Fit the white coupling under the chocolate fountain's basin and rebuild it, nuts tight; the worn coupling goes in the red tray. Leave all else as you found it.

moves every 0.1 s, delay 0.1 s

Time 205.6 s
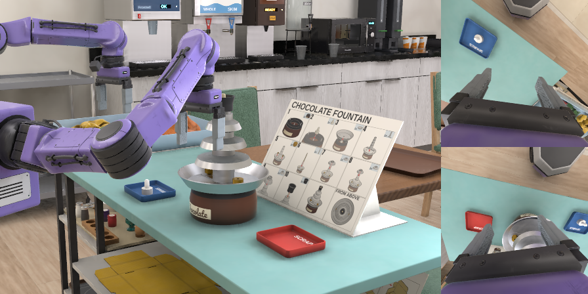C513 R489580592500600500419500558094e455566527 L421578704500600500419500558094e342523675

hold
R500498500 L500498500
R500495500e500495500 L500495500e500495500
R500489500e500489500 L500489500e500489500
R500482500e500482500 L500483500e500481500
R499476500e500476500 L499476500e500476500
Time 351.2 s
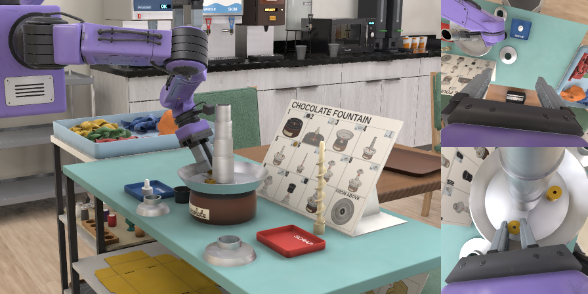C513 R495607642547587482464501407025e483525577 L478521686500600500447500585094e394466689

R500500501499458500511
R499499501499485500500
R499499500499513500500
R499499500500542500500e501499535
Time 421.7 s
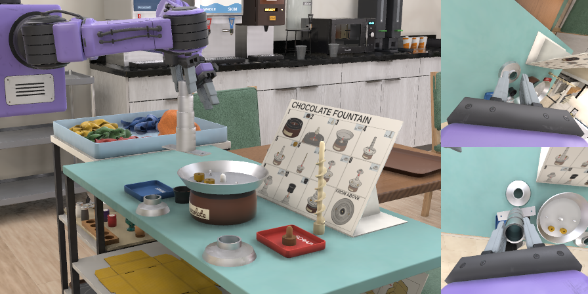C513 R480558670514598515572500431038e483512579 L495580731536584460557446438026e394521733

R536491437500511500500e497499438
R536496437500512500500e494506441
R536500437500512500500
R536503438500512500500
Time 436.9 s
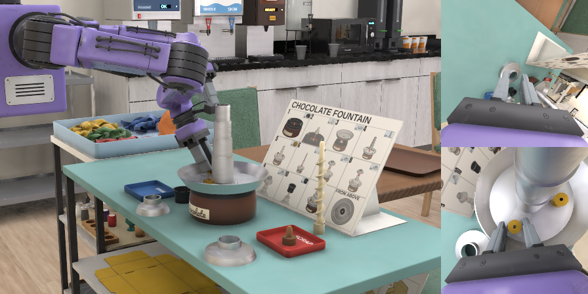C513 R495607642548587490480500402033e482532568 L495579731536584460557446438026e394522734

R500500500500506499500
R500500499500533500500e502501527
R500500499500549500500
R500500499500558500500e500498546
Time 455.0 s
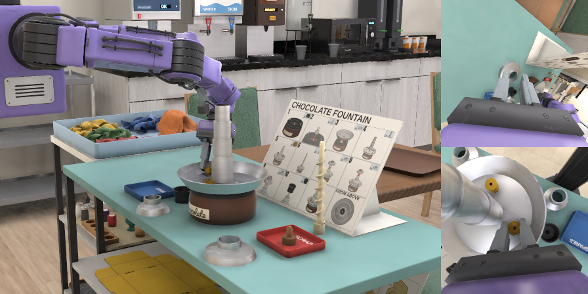C513 R493608641473586457415499552025e481531591 L495579731536584460557446438026e394522734

R501500503500551499511
R502500502500521499500
R502500501500490499500e499501504
R501500500500459499500
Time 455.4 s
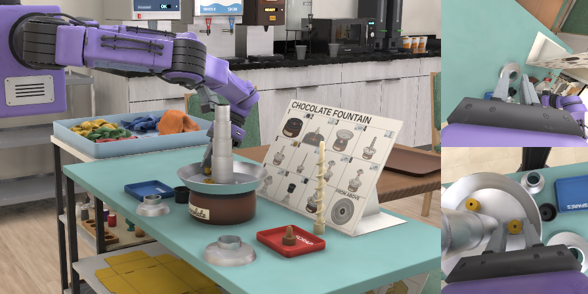C513 R494608642460586469438500578036e482530588 L495580731536584460557446438026e394522734

R501499500500440500500e496504517
R501499500500429500500
R502499501500425500500e499505501
R502499500500423499500e501509489
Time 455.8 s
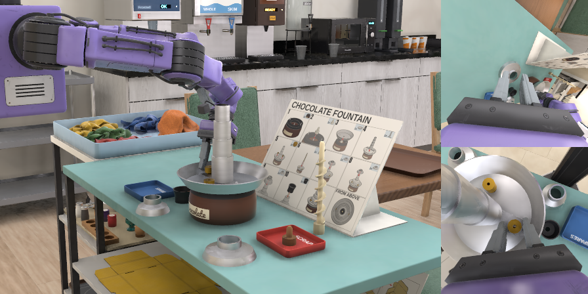C513 R494608642490587451402499518036e481531592 L495580731536584460557446438026e394522734

R502499501500423499500
R502498501500424499500e503513468
R502499501500424499500
R501500501499424499500e501514450
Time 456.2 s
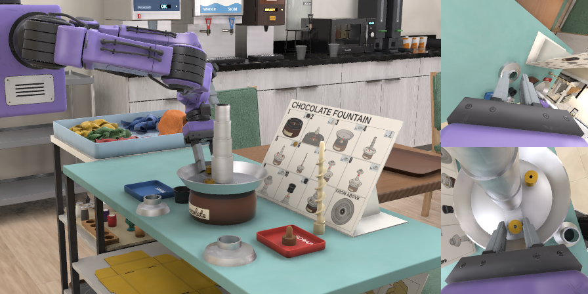C513 R495608642531587462422500437036e481535583 L495580731536584460557446438026e394522734

R502500502499426499500
R501500502499434499500e496507447
R501500502500448499481
R500500501500476499500
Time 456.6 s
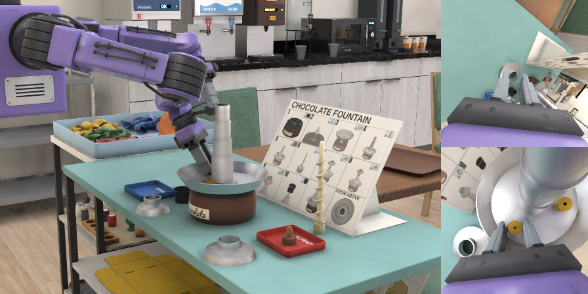C513 R495608642549587493487500401028e481537566 L495579731536584460557446438026e394522734

R500500500500505500500
R500499500500533500500e502503529
R500499499500549500500
R500499499500559500500
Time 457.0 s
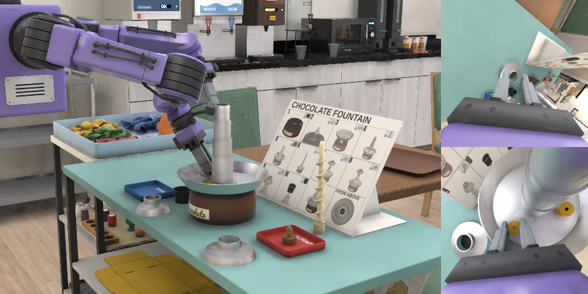C513 R495608642547587484468500405025e481537571 L495580731536584460557446438026e394522734

R499499500500562500490e500494547
R499499500500564499500
R499500501500565499500e497492538
R499500501500567499500
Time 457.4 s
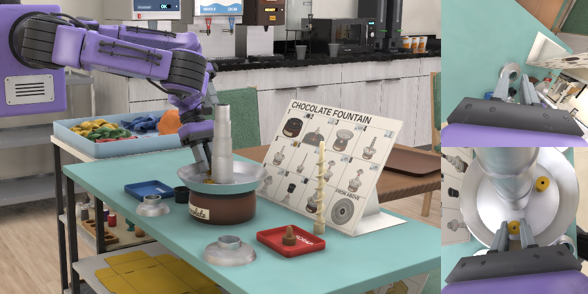C513 R495608641525587457414499448025e481535585 L495579731536584460557446438026e394521734

R499500501500568499500e497491525
R499500501500569499500
R499500502500569499500e499495508
R499500502500569499500
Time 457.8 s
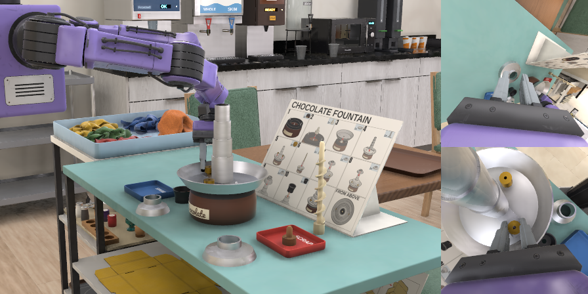C513 R494608641489586451402499521025e480532592 L495579731536584460557446438026e394522734

R500500502500567499500e503499490
R500500502500559499500
R501501502500546499511
R501500501500519499500
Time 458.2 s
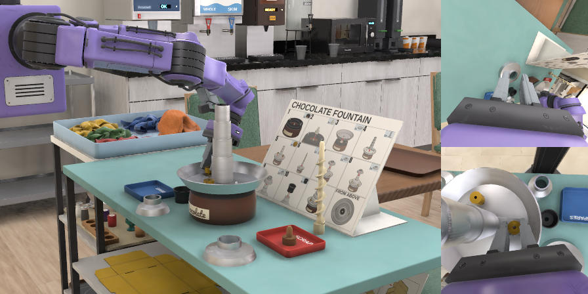C513 R493608642461586469437499577036e481531588 L495579731536584460557446438026e394522734

R502500501500490499500e499501505
R501499500500462500500
R501499500500444500500e496504517
R501498501499433500500
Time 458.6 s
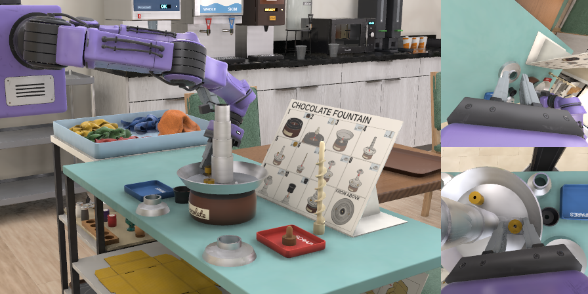C513 R494608642470587460419499559036e481531590 L495579731536584460557446438026e394522734

R502499501500429499500e499505504
R502499500500427499500e501506492
R502499500500427499500e502511481
R502499500499427499500
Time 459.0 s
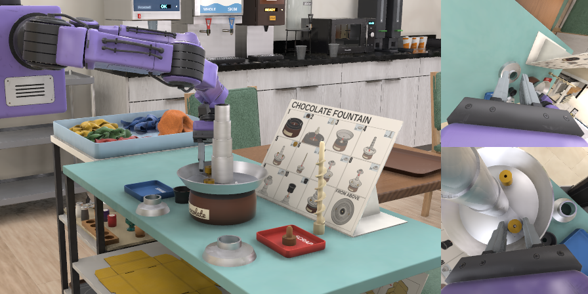C513 R494608642509587451402500482036e481533589 L495580731536584460557446438026e394522734

R502499501499427499500e502513465
R501500502499428500500
R501500502500430500500e499513450
R502500502500438500500
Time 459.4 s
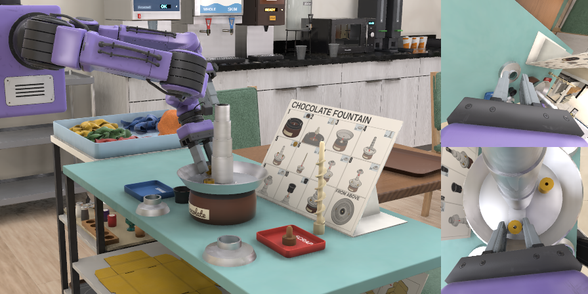C513 R495608642541587473446500416036e481537577 L495579731536584460557446438026e394522734

R501501500500449499500
R501500500500467499500e497502471
hold
hold
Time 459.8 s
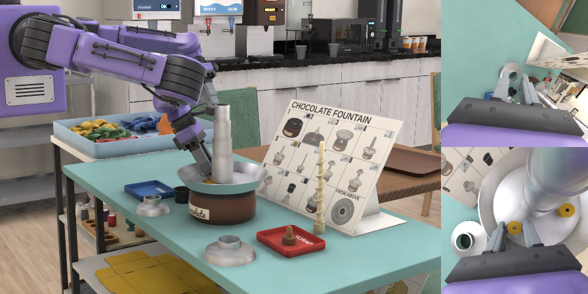C513 R495608642550587494488500401036e480538566 L495579731536584460557446438026e394522734

hold
hold
R500500500
R500500500500507500481
R500499500500519500500
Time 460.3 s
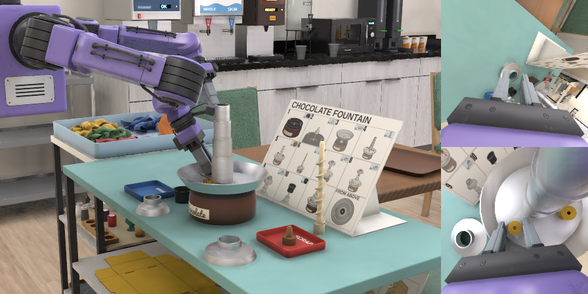C513 R495608642550587494489500401030e480538566 L495579731536584460557446438026e394522734

R499499500500535500500e502501531
R499499500500551500500
R499499500500561500500e501495547
R498499500500567499500
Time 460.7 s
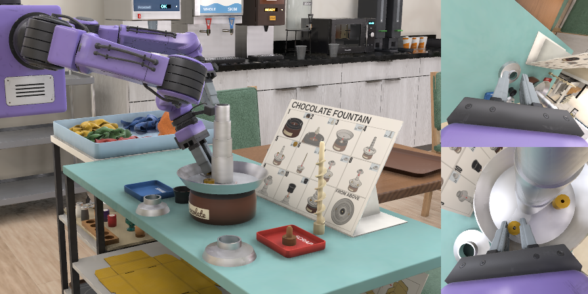C513 R495608642543587475451499413025e481537577 L495579731536584460557446438026e394522734

R498499501500569499500e498489542
R498499501500571499500
R498499502501573499500e497491527
R499499502501574499500
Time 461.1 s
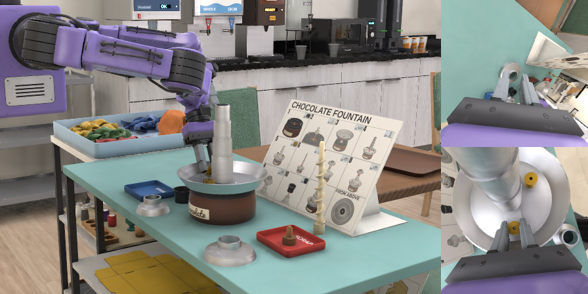C513 R494608641513586451404499472025e481534589 L495579731536584460557446438026e394522734

R499500503500574499500e498495507
R499500503500574499500
R500500503500569499500e503498487
R500500503500560499500
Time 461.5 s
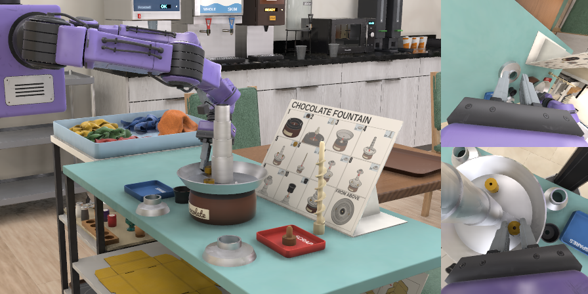C513 R493608641473586457414499552025e481532590 L495579731536584460557446438026e394522734

R501500502500537499511
R503500502500506499500
R502500501500474499500e498502512
R502499500500448499500
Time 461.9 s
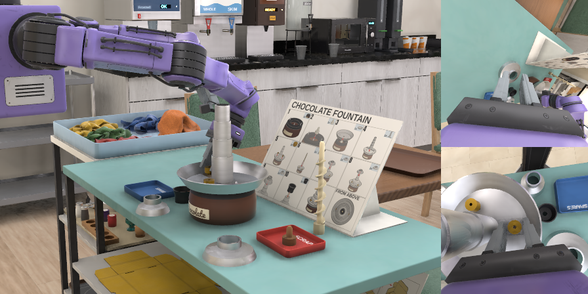C513 R494608642460586469438499578036e481532588 L495580731536584460557446438026e394522734

R501499500500433499500e496505512
R502498500500426499500
R502499500499424500500e499509495
R502499500499424500500
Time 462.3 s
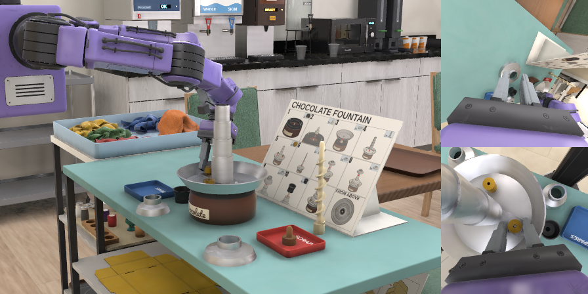C513 R494608642491587452402500518036e480533591 L495579731536584460557446438026e394522734

R502499501499424500500e502513473
R501499502500423499500
R501499502500423499500e501515453
R501500502500424499500
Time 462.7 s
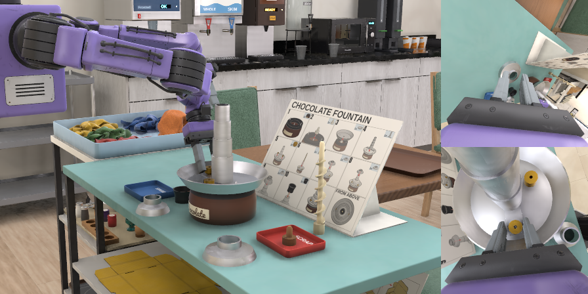C513 R495608642531587462423500437036e481537580 L495580731536584460557446438026e394522734

R501500501500430499500e497508444
R501500501500439499500
R501500501500462499481
R500500501500491499500e498503492
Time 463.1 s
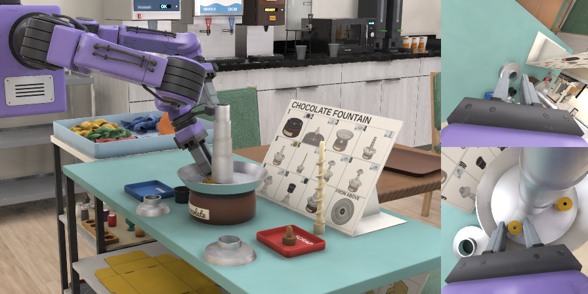C513 R495608642549587494487500401036e480538564 L495579731536584460557446438026e394522734

R500500500500520500500
R500500500500542500500
R500500499500554500500e502501546
R499500500500561500490
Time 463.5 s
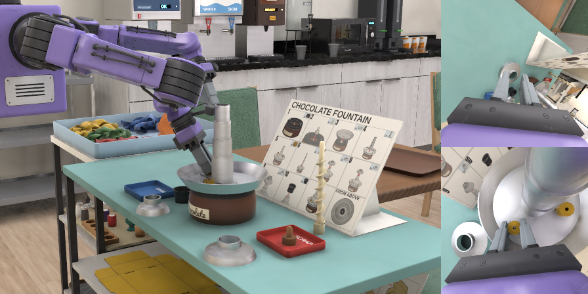C513 R495608642547587484468500405025e481539572 L495579731536584460557446438026e394522734

R499500500500563500500
R499500500500565500500e499489541
R499500501500566500500
R499500501500567499500e497492528
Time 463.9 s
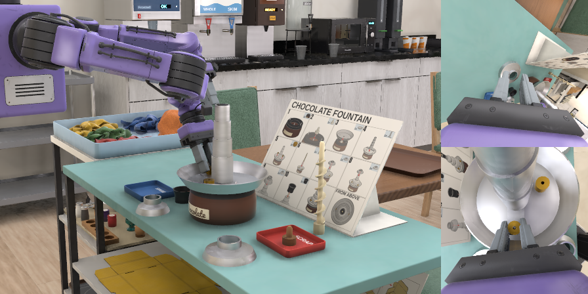C513 R495608641525587457414499448025e481536586 L495579731536584460557446438026e394522734

R499500502500568499500
R499500502500569499500e498494512
R499500502500569499500
R500501502500569499500e502497494
